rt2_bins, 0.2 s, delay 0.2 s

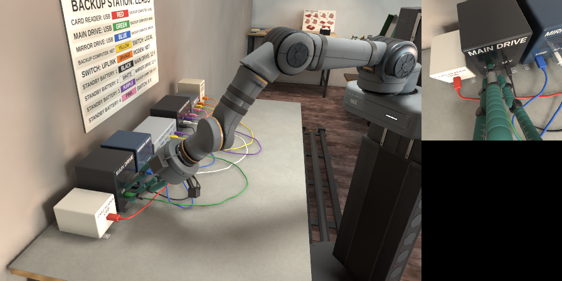R 817 -88 53, 59 -45 -67, -26 -89 37, 28. Base. Camera 900 618 552, -35 -82 -45, -92 39 1

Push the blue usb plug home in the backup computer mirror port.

0 114 136 143 128 128 128 155 128 128 128
